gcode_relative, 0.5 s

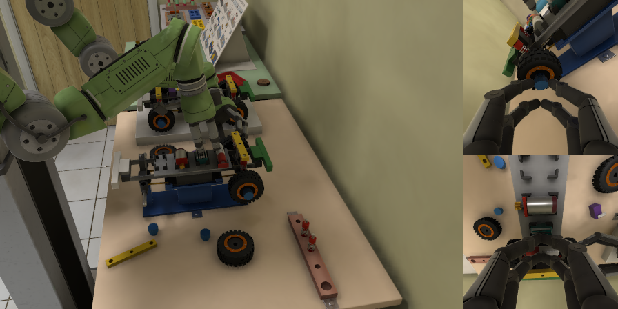R 351 -68 164, 17 0 -99, 0 100 0, 0, tips 19 -4 144, 18 5 144, -18 5 146, -18 -4 146. L 436 53 83, 23 -89 -40, -73 12 -68, 21, tips 19 19 147, 18 -18 146, -18 -8 144, -18 7 144. Base. Camera 281 -809 670, 14 80 -58, 99 -17 0

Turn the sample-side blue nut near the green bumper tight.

T2 G91 G1 X-13.7 Y-1.3 Z-4.4 A0.2 B48.5 C12.5 S26.2
T2 M100 (thumb) 0.1 2.2 -1.0
T2 M100 (index) 0.0 -3.7 -0.1
T2 M100 (middle) 0.0 -8.2 1.0
T2 M100 (ring) 0.0 8.2 1.0
